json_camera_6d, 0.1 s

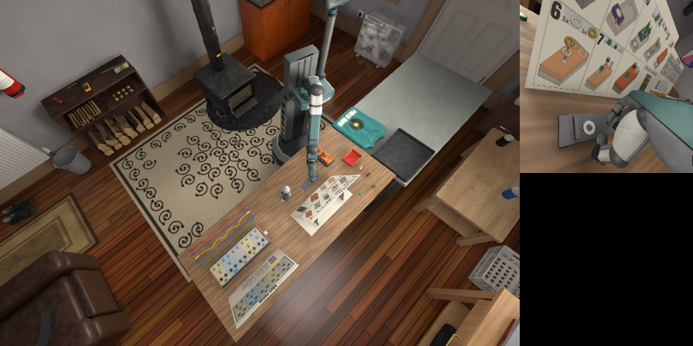R 370 28 1640, 8 42 91, -6 91 -41, 13, tips 17 27 107, 17 67 108, 6 43 75. Base. Camera 1551, -7 -42 -90
{"arm": {"position": [0.370, 0.028, 1.640], "rotation": [0.995, 0.023, -0.096, -0.061, 0.909, -0.412], "gripper": 0.013, "thumb": [0.017, 0.027, 0.107], "index": [0.017, 0.067, 0.108], "middle": [0.006, 0.043, 0.075]}, "base": [0.000, 0.000, 0.000]}

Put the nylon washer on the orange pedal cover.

{"arm": {"position": [0.379, 0.029, 1.647], "rotation": [0.996, 0.015, -0.092, -0.052, 0.906, -0.420], "gripper": 0.013, "thumb": [0.017, 0.027, 0.107], "index": [0.017, 0.067, 0.108], "middle": [0.006, 0.043, 0.075]}, "base": [0.000, 0.000, 0.000]}
